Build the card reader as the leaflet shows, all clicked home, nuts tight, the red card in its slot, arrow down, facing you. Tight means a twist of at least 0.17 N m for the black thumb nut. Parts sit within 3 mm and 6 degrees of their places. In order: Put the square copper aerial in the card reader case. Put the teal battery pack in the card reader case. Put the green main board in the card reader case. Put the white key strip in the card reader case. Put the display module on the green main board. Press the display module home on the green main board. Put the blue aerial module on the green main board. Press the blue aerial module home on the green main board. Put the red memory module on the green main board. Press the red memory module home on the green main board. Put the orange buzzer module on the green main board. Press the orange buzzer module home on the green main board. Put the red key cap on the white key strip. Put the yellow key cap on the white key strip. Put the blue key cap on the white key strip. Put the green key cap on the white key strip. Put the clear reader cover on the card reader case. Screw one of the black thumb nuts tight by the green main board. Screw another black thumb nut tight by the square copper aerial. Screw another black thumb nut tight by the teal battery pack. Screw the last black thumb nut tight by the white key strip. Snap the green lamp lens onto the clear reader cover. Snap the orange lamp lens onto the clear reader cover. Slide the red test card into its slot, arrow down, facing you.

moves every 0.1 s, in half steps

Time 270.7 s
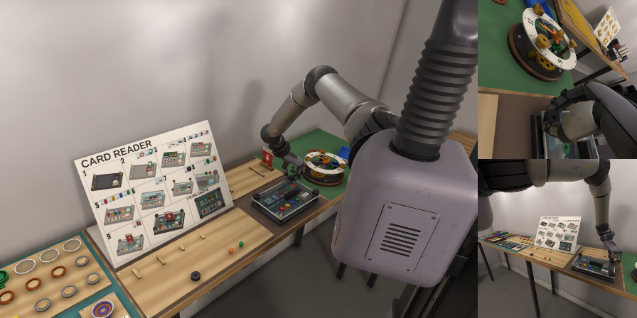C531 R559664504500600500600500498015t511524604i521549605m505555605r491536547e559561463

R500498494500518500500
R501496497500496500500
hold
R501496497
hold
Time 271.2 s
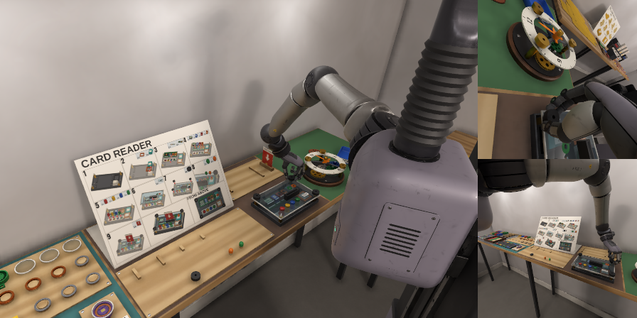C531 R559664503500600499600500497015t512524604i521549605m504554605r491536547e559561463

hold
R499498498500516500500
R499498498500534500500t510525490
R501498497500546500500
R501496497502550499500
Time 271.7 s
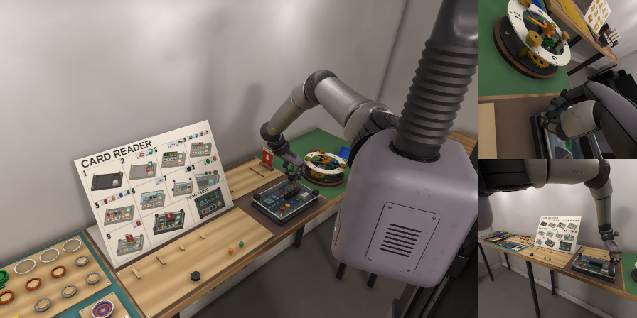C531 R559664504500600499598500479008t520529603i520546604m504554605r491536547e559564463

R498496494500550500500t503522492i497490496m500482492
R494496494500550500500t494514494i498492497m500486495
R492496494501550502500i498491497
R488496496501550502500t493509496i498490496m499488495
R488498496501550502500t494510496i498489496m499487494e506538500
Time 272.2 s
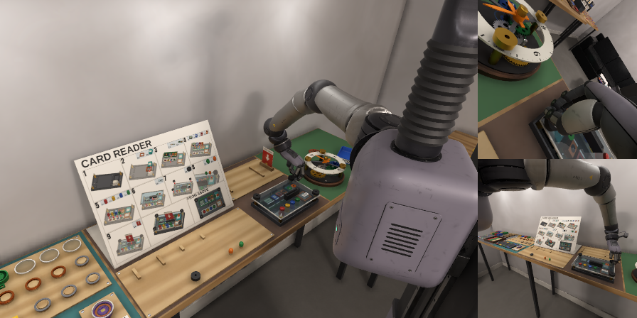C531 R560663504501600499583499445000t521540600i518546605m505551605r491536547e560571463

R488498496501546502500t494511495i499488495m499486494e513538500
R488498496501534502500e512528498
hold
Rm499485493
Rt496511495
Ri495488495
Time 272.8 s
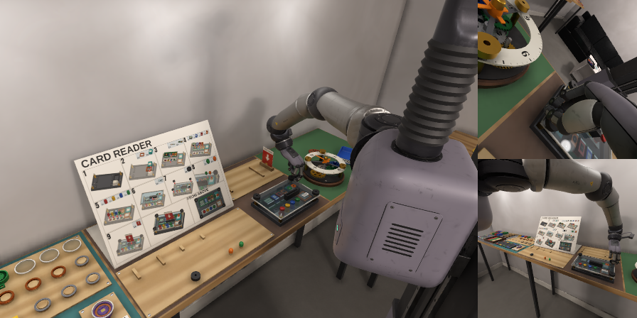C531 R561663504501600499572499430000t520541600i522546605m504551606r491536547e562576463

R484496495
R484488495
R484480495m501484493
R484474495i496486494
R484472497t496511494
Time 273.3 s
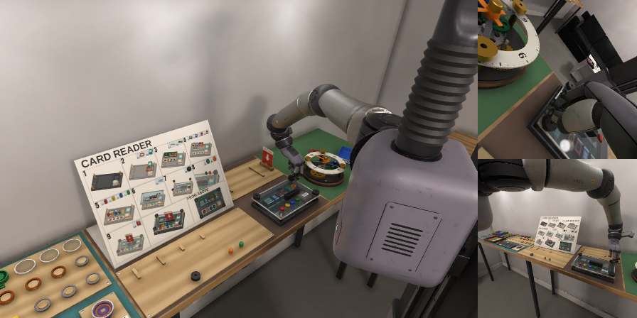C531 R560661503501600499572499430000t518542600i520547606m507551607r491536547e564574464

R486476496i496485494m498483492
Rt498510495i497485494m497484492
Rt499511495i498484494m499495498
R502498499
Rt500512494m500499500
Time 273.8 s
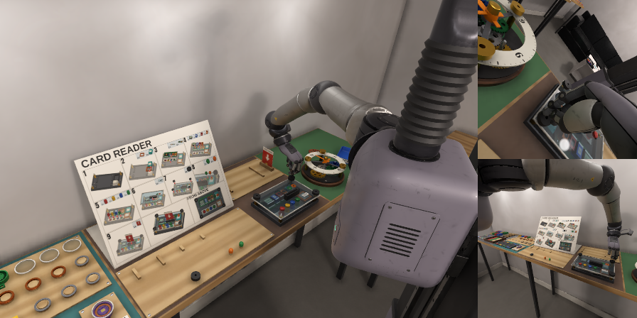C531 R559659503500600499572500430000t514545599i522540604m504536600r491536547e564571464

Rt501510495i494491496m500498499
hold
Rt500505497i496494497m500502501r500500501
Rt501491502i502505501m501513506r500499504
Rt500477504i504517502m500524508r500500506
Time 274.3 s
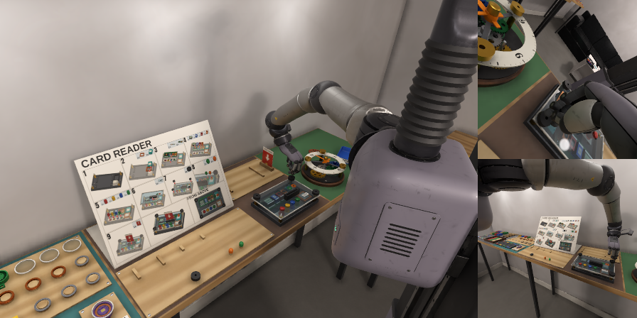C531 R559659503500600500572500430000t512545599i519541605m504534598r491536548e564571464

Rt499473504i503519502m500525508r500498507
Rm499524508
Rt499488501i500507500m500509502
Ri499502500m500503500
hold
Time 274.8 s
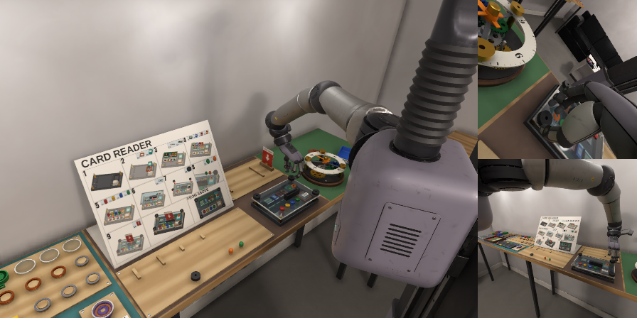C531 R559659503500600500572500430029t512518603i521560607m504559606r491534555e564571464

Ri499500499
Rt501501501m501500500
R501498496500482500500i499499499m501500499
R501498496500456500500
R500498494500434500500
R501498496500426500500
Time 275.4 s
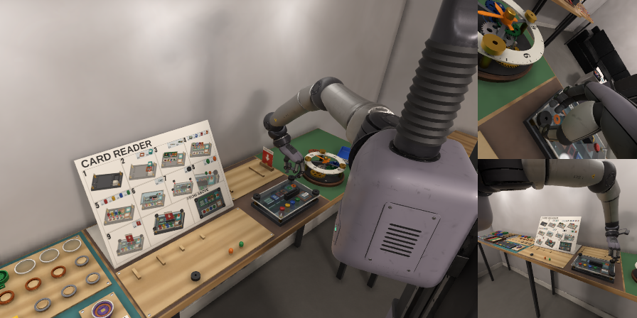C531 R559659503500600499584500446028t512519604i520559605m505559605r491534555e565568464

R501498496500424500500
R499498498500424500500
R499498498500424500500
R499498498500424500500e514464497
R499498496500422500500
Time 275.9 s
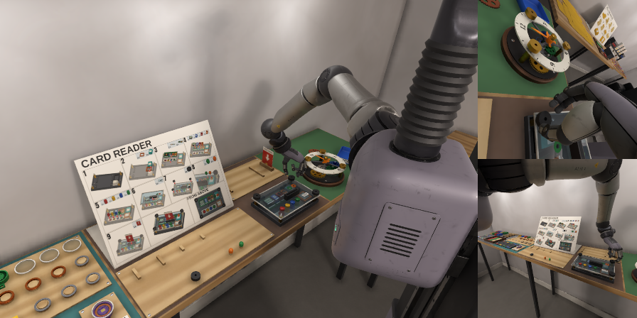C531 R559659503500600499600500501028t512519604i520559605m505559605r491534555e569560464

R499498496500422500500
R499498498500424500500
R501498497500424500500
R501498497500424500500
R499498498500424500500
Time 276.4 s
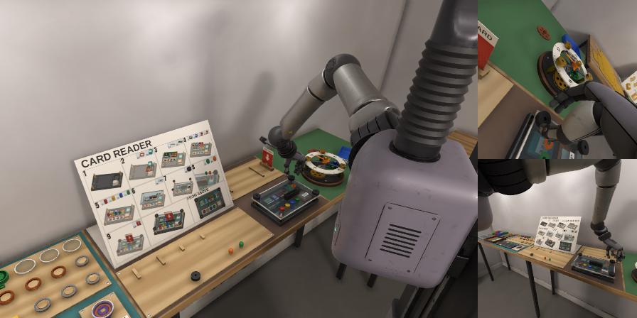C531 R559659503501600500583500556028t512519604i520559605m505559605r491534555e571552463

R499498498501424502500
R499498498501424502500
R501498496500424500500
R501498496500424500500
R499498498500424500500
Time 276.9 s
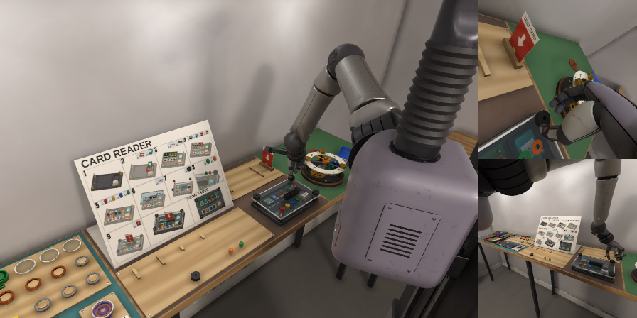C531 R559659503500600500539500592028t512519604i520559605m505559605r491534555e571546462

R499498498500424500500
R499498498500422500500
R499498498503424501500
R499512498500442500500e539514504
R499528498500466500500e526532508
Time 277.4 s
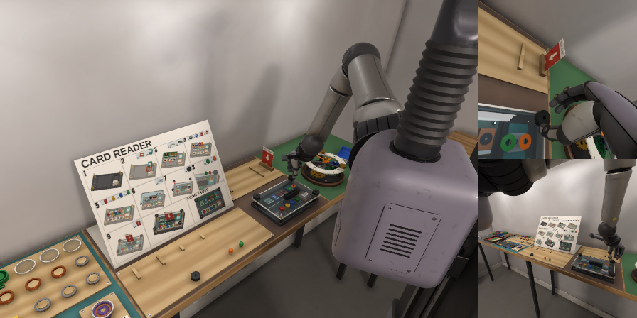C531 R559659503500600500485500599028t512519604i520559605m505559605r491534555e581546461

R499530498e511532509
Re504520505
hold
hold
hold
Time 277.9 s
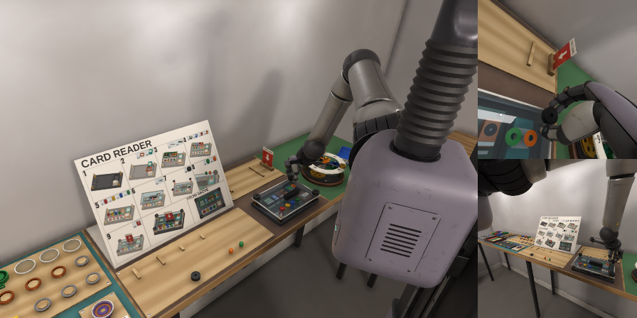C531 R559663503500600500479500598028t512519604i520559605m505559605r491534555e582549462

Rt500501500i500498500m500499500
Rt500504500i500495500m500496500
Ri500495500
Rt500504500i500495500m500496500
Rt500504500i500499500m500496500
Rt500499500m500496500
Rt500501499i500498499m501500500
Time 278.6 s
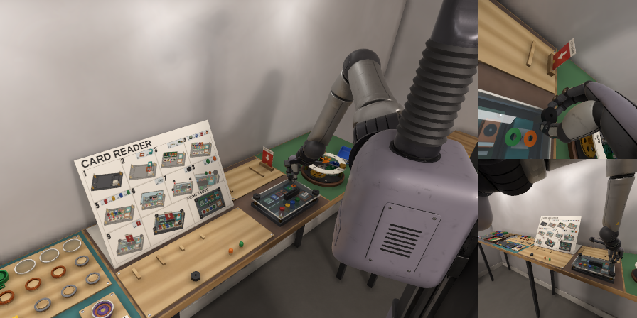C531 R559663503500600500479500598020t513522605i520556606m505554605r491534555e582549462

Rt501511497i499492498m500497498r500500499
Rt502519495i499489497m500493497r500500497
R499498498500512500500t502518495
R499498498502528499500t501518494m499493497
R497498499502542499500i498489497m499492497r500500498
R497498499500548500500t502518494r500500498
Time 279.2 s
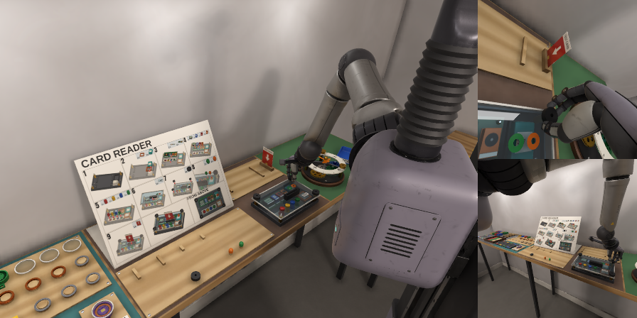C531 R559663503500600500492500600016t511524604i521554605m505553604r491534552e579549463

R498498501500550500500t504519493r500500498e471502501
R500498500500550500500t505517495i498490497m500494498r500501498
R499498498500548500500t507519494r500501498
R499498498500548500500t508521493i497489496m500492497r500501498
R499498498500550500500t509524491i497488495m500491496r500501498
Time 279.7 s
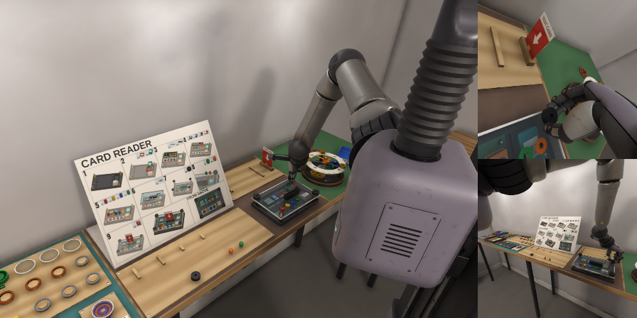C531 R559663503500600500532500595015t507525604i521552605m505552604r491535548e572550463

R499498498500550500500t510524491
R499498498500550500500t512524491r500501499
R499498498500550500500t514524491i497489496e492514503
R499498498500542500500
R497498499500532500500
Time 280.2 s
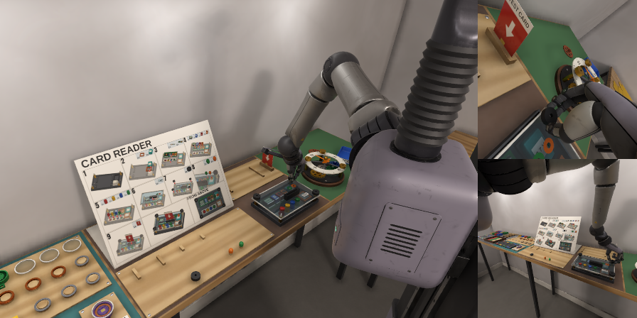C531 R559663503500600500562500578012t505527603i521553605m505551604r491536547e569552463

R498498501500522500500t517523491i497487495
R494498502500518500500
R493498504500516500500
R493498504500516500500t516522490i497485494m500496498
R491496505500524500500
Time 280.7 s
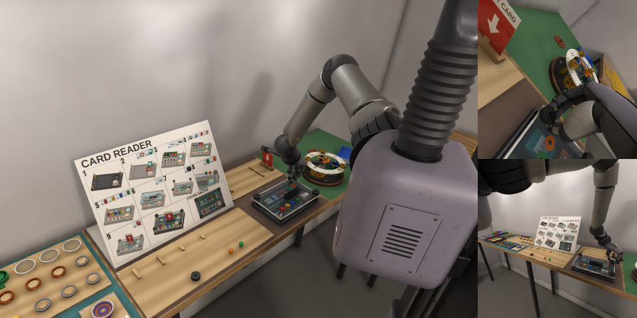C531 R560664502501600499573500569010t507528603i520553605m505548603r491536547e569553463

R491496505502536499500
R491496505503544501500t517521491
R492496507503548501500
R492496507501540502500t508521492i498485496m500494498
R490496508501530502500
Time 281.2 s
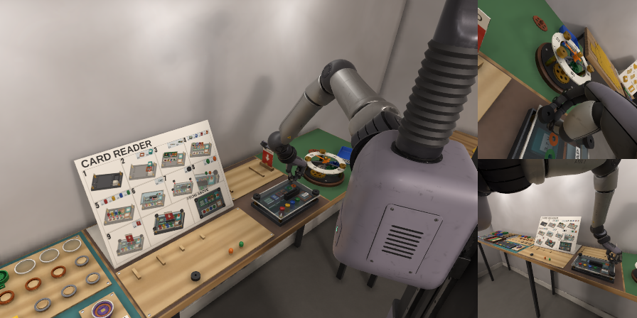C531 R560664501501600499590499543004t505532602i519552606m505544601r491536547e569557464

R491496510501522502500
R491498510503518501500t510520493i498484495m499496499
R491498510503516501500
R491498510503516501500t511519492i498484494m499495498
R490498508501524502500t511519492i498483494m500494498
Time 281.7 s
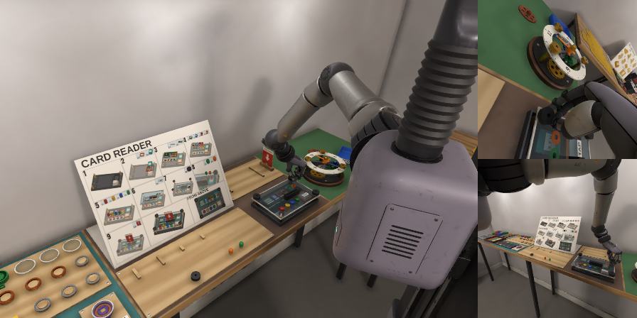C531 R560663502501600500595499531000t503536601i519551606m504543602r491536547e568559464

R490498508501534502500
R490498508501542502500
R490498508503546501500
R490498508503548501500
R487500506501548502500t511510496i499485494m499490495
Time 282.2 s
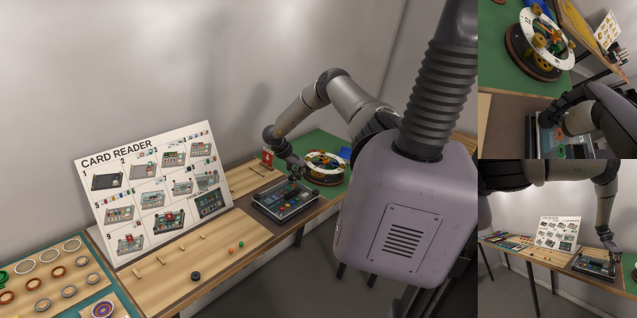C531 R560663502501600500600499497000t503544598i518547606m505546604r491536547e567563464

R487498506500548500500
R487498506503548501500
R487498506503548501500t512510496
R487498506503548501500
R487498506503548501500m501487493
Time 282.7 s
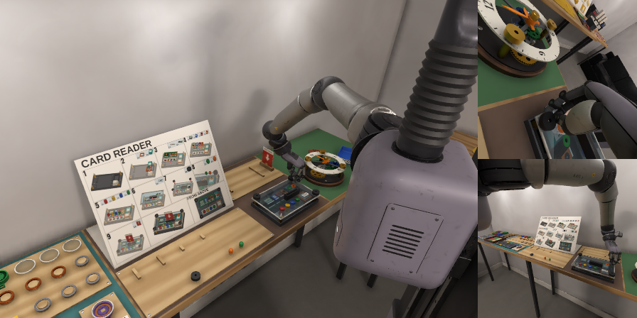C531 R561664502501600499592498461000t503546597i522543605m503549606r491536547e565568464

R487498506503548501500m501486493
R487498506503550501500
R487496506503550501500
R487496506503538501500
hold
